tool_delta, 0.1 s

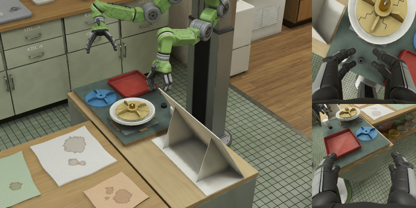R -298 1198 2352, 11 59 -80, -99 5 -10, 126, tips 18 -74 147, 18 74 147, -18 74 147, -18 -74 147. L 4 1220 1965, -15 96 -25, -85 0 53, 39, tips 18 28 146, 18 -28 147, -18 -28 146, -18 28 147. Base. Camera 1353, 0 55 83, 100 0 0

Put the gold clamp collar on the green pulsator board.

R500500501 L547513484504524489501t500501500i500500500m500500500r500500500 B500500500
